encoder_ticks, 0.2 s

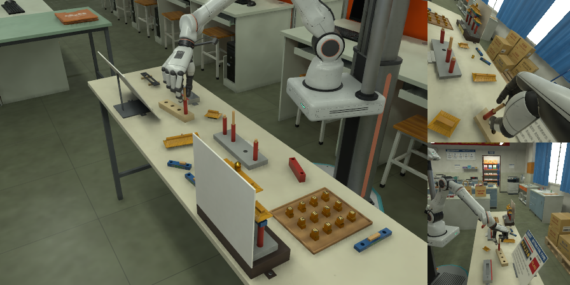R joints 14 29 98 35 60 -117, 662 -2 110, 0 5 -100, 58 81 5, 22, tips 21 36 176, 21 97 178, 9 62 105, -14 57 94, -30 56 85. Torso joints 476. Base. Camera 788 1483 781, -14 -84 -52, -98 18 -2
2209,2375,3161,2443,2729,719,22,21,36,176,21,97,178,9,62,105,-14,57,94,-30,56,85,476,0,0,2048

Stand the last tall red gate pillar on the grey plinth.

2210,2391,3174,2472,2704,693,22,21,36,176,21,96,177,9,62,106,-14,57,93,-29,56,85,476,0,0,2048
